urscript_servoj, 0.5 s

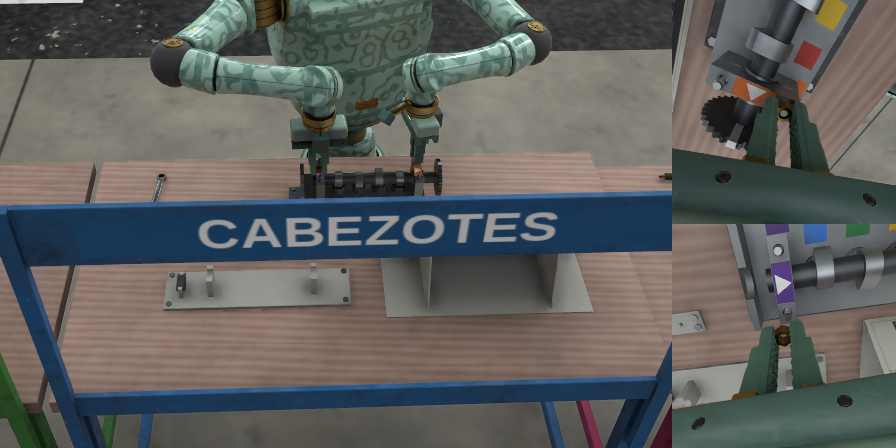R joints 106 52 -97 116 -118 106 -137, 431 -225 171, -2 0 -100, 23 97 0, 12. L joints 90 12 -83 96 -136 119 127, 438 -1 147, 0 1 -100, -100 10 0, 12. Torso joints 332. Base. Camera 1720 -679 1359, -66 25 -70, 35 94 1
servoj([1.8452, 0.9018, -1.6965, 2.0167, -2.0662, 1.8556, -2.3883]) # right
rq_move(227) # right
servoj([1.5782, 0.2129, -1.4535, 1.6769, -2.3770, 2.0688, 2.2241]) # left
rq_move(227) # left
set_torso([0.332])
set_base([0.000, 0.000, 0.0000])

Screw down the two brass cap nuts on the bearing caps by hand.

servoj([1.8266, 0.8861, -1.7080, 2.0188, -2.0752, 1.8219, -2.4426]) # right
rq_move(234) # right
servoj([1.5781, 0.2141, -1.4533, 1.6786, -2.3757, 2.0701, 2.2242]) # left
rq_move(235) # left
set_base([0.000, 0.000, -0.0002])
